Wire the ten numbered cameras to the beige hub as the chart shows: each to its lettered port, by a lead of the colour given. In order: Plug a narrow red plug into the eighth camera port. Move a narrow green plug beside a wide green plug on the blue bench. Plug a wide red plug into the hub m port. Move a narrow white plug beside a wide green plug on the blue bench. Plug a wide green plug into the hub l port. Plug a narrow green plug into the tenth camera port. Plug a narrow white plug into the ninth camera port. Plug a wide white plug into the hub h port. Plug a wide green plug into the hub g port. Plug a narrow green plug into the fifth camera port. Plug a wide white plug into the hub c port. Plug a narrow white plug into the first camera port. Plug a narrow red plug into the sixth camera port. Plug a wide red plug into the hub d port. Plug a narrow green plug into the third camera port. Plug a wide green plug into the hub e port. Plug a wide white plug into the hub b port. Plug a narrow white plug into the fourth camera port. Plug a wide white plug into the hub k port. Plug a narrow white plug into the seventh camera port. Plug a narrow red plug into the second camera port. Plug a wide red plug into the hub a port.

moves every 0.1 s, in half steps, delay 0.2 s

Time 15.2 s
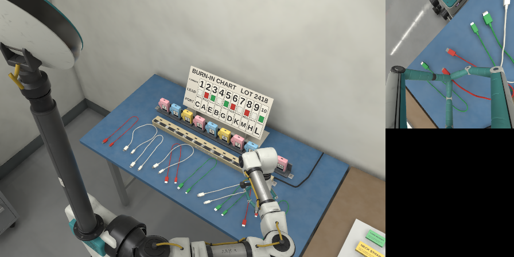C549 R552862453496598479531521593000t500497665i507503667m493503667e550789376

R495446588536510482500
R494454590538510483500
R493458593538508483500
R495464594538508481500
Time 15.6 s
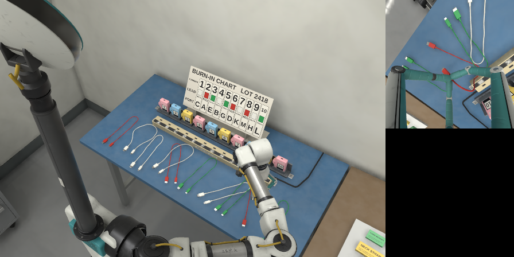C549 R552851472507600505539493592000t500497665i507503667m493503667e550787377

R494466596538508481500
R494470596538510481500
R494472596538510481500e493516523
R495476598538510481500e491516528
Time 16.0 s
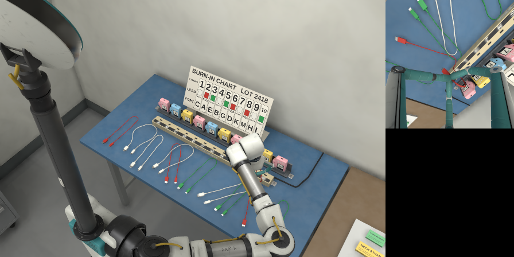C549 R553846491519595526542468585000t500497665i507503668m493503667e549789381

R495480603538508481500e488522532
R497486602538508481500e485530535
R499490601538508481500e482536539
R500494600539510480500e479542537
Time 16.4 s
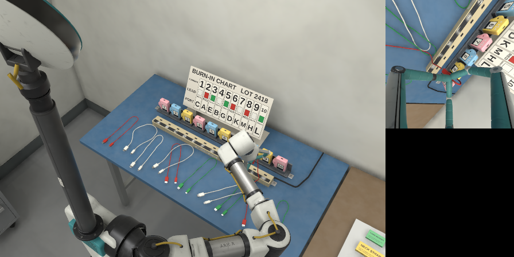C549 R553842511531584545542446573000t500497665i507503668m493503667e547793388

R505502601538510481500
R510514598532508484500
R514526592525506487500
R513536569516502491500
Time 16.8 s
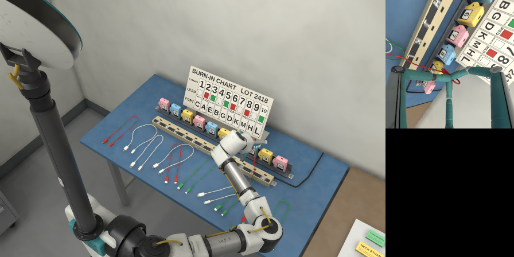C549 R556842530542570558539428558000t500497665i507503668m493503667e542800397

R510540544
R509526520
hold
R500500500502500499500
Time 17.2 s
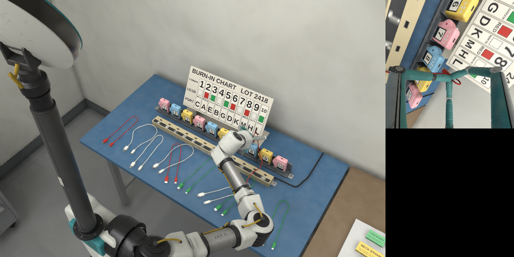C549 R558848538544566561537425554000t500497665i507503668m493503667e538805403

hold
hold
R497500499496494502500
R498502501492490506500
